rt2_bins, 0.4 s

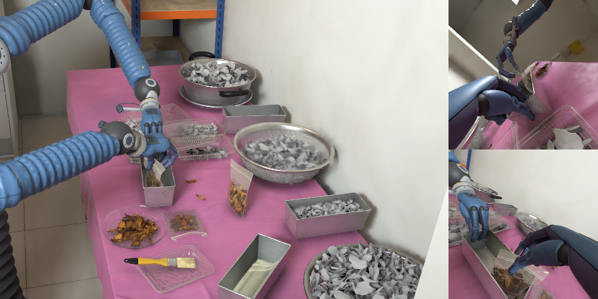R 638 293 120, -17 41 -90, 50 82 28, 23, tips 15 22 145, 23 61 142, 6 60 142, -10 61 137. L 536 427 51, 33 -36 -88, -58 66 -48, 1, tips 15 -34 144, 23 -48 142, 6 -50 141, -9 -36 58. Camera 1407 -884 955, -37 79 -49, 89 46 6

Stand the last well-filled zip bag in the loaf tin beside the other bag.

0 168 142 170 118 107 120 203 128 128 128 128 128 128 128 128 128 128 128 128 128 128 128 128 128 128 255 128 128 128 128 128 128 128 128 128 128 128 128
